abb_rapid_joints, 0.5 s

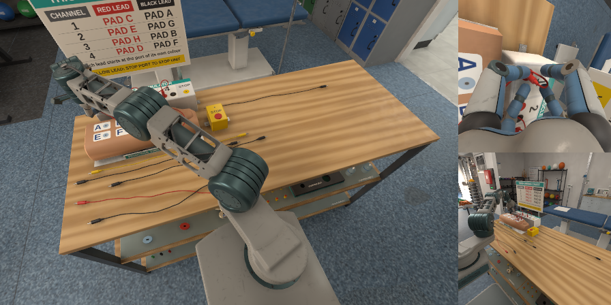R joints -17 -27 61 37 24 50 52, 758 426 947, 52 14 -85, 76 -54 37, 31, tips 0 -24 156, 27 0 158, 0 26 158, -25 0 157. Torso joints 566. Base. Head -18 56. Camera 7 141 1527, 53 -17 -83, -31 -95 0
MoveAbsJ [-16.9,-26.5,61.4,36.8,23.7,50.4,51.6], vmax, fine, tool0;
g_MoveTo 30.9;
Set_thumb [0.0,-23.8,156.5];
Set_index [27.2,0.0,157.8];
Set_middle [0.0,26.1,158.1];
Set_ring [-24.6,0.0,157.1];
Set_torso [566.4];
Set_base [0.0,0.0,0.0];
Set_head [-18.1,55.8];

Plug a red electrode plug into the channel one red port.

MoveAbsJ [-16.1,-28.0,60.1,38.3,24.1,50.6,51.7], vmax, fine, tool0;
g_MoveTo 38.7;
Set_thumb [0.0,-32.4,159.3];
Set_index [25.3,0.0,157.5];
Set_middle [0.0,25.2,157.1];
Set_ring [-26.0,0.0,156.7];
Set_base [-0.1,0.0,0.0];
Set_head [-18.0,55.8];
